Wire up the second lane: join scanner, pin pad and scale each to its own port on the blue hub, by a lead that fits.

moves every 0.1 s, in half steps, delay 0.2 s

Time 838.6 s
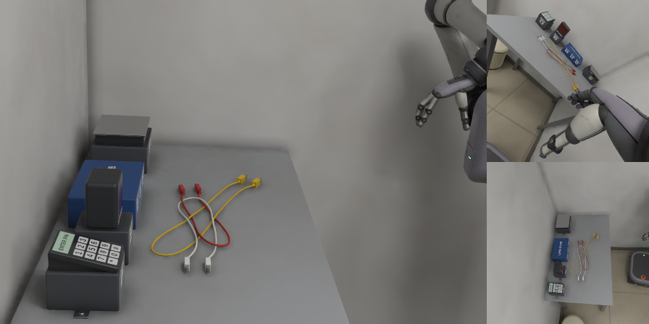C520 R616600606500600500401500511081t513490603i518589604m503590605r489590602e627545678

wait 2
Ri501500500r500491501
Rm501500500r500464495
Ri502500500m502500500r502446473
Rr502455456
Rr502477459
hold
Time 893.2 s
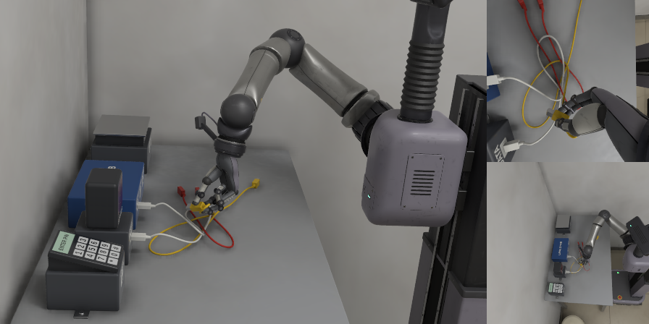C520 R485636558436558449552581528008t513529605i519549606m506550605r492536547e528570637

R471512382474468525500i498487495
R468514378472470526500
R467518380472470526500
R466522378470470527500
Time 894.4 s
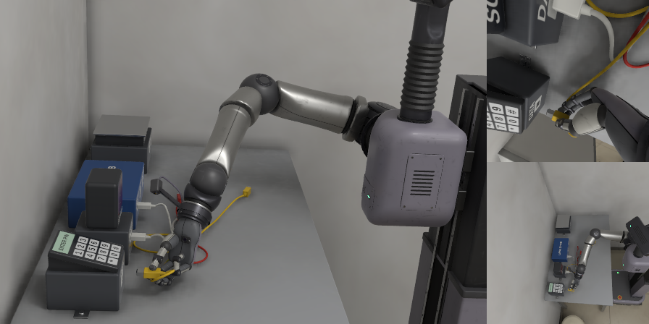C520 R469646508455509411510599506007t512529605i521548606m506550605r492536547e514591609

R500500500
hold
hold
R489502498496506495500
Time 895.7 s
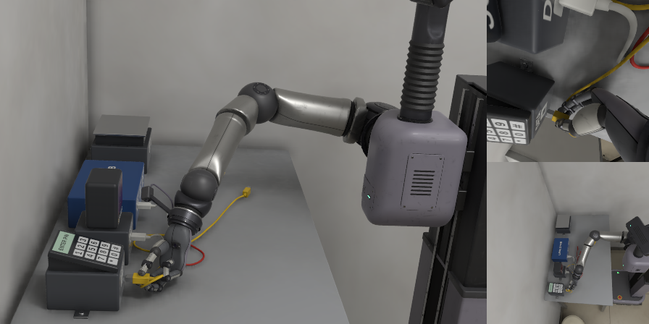C520 R466647508452509413514599502008t511529605i521548606m506551605r492536547e513595608

R490498500
R490498497
R490498497
hold
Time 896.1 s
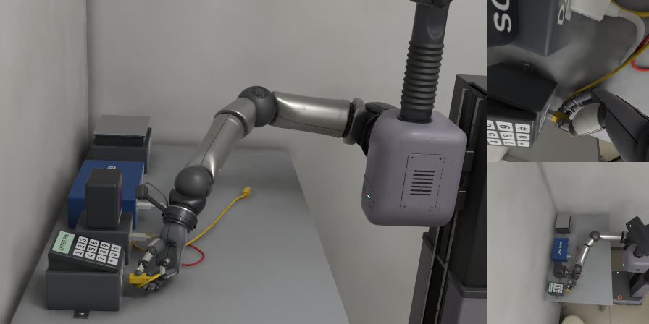C520 R464647508453512412516599504008t511529605i521548606m506551605r492536547e513596608

Rt504518494m499492497
Rt504520493i497490496m499491496
Rt504521492i497489496m499490496
Rt504522491i497488495
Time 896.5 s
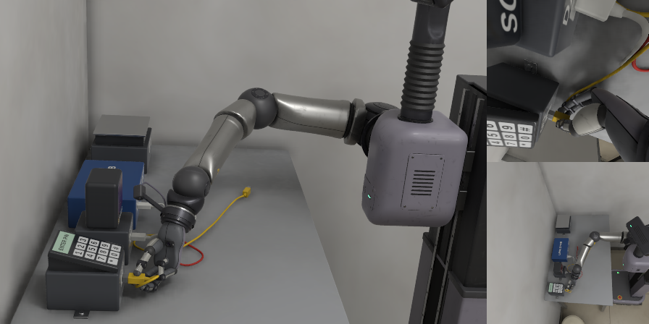C520 R463647508453512412516599505008t510529605i521548606m505551605r492536547e513597608

hold
R496498498499502498500t507533483i497482492m499484492r500500501
R498498497496504498500t510544470i495475487m499477487
R498498497496506498500t511545469i496475486m500477486
R499498496t511545468
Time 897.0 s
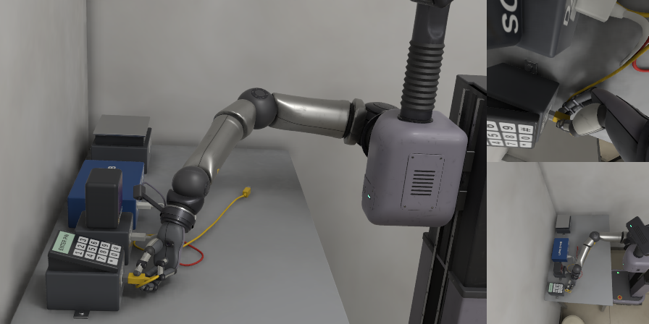C520 R463647508453512413517598504007t509530604i517548606m503550605r492536547e513598608

R495496496i496475486r500500499
R490494497m499477486
R488494497
R484492495
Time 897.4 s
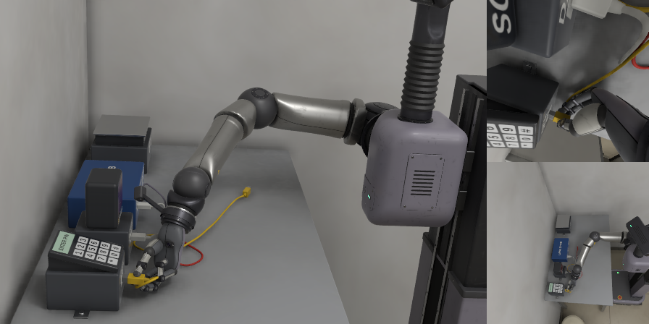C520 R463647508451511413518598502006t509531604i520547606m505551605r492536547e513597607

R481490494
R478488494
hold
hold
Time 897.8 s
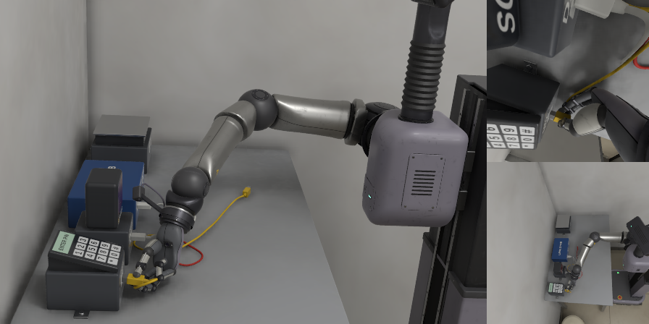C520 R463647507452512413519598503005t508532604i520548606m506552606r492536547e513599607

R484490495
hold
hold
hold
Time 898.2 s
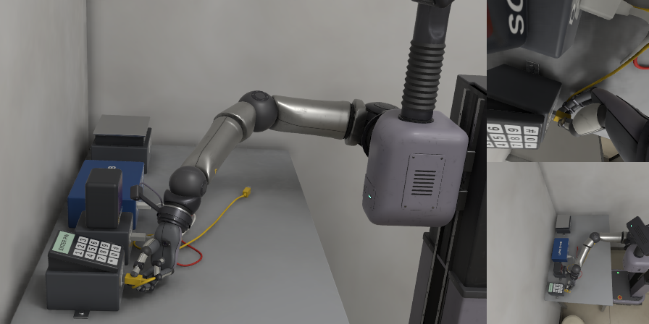C520 R462647507452512413519598503005t509532603i520549606m506552606r492536547e513599607

R488492497
R492492499500500500500
R493494498
R494494499
R492492499
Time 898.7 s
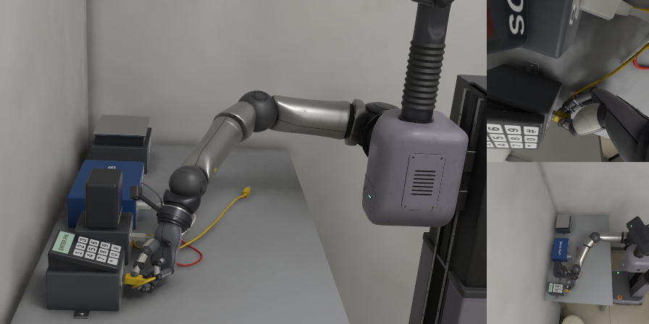C520 R462647508452513413520598503005t509532603i520549606m506552606r492536547e513599607

R488492497
R484490495
R482490496
R481490494
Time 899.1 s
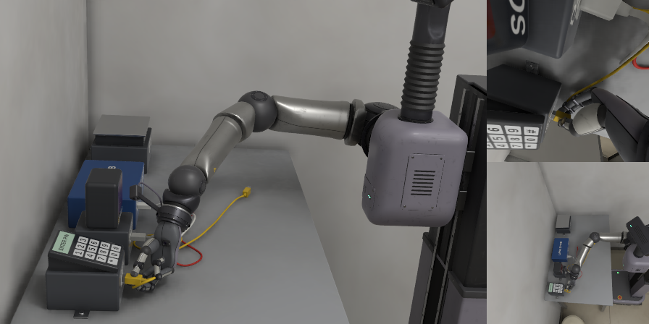C520 R462647508452513413520598504005t509532603i520549606m506552606r492536547e513599607

hold
hold
hold
R481490494
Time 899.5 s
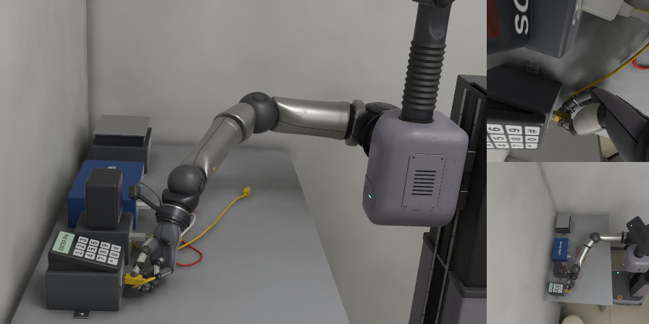C520 R462647507452513413520598504005t508533603i520549606m506552606r492536547e513600606

R478488494500500503500
R475488494
R472488493
R472486493i494472485m498474485
R471486492
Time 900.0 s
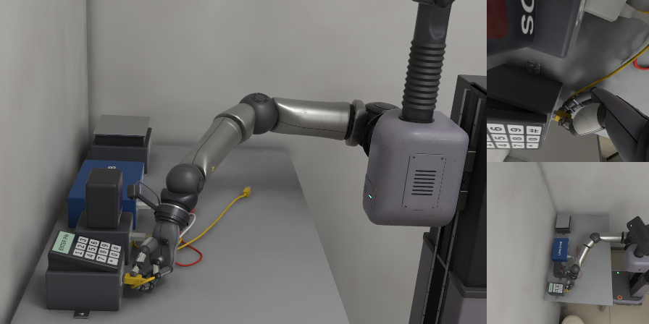C520 R461647507453514413521598505005t508533603i520550606m506553606r492536547e513600606

hold
hold
R480490493
R485492494
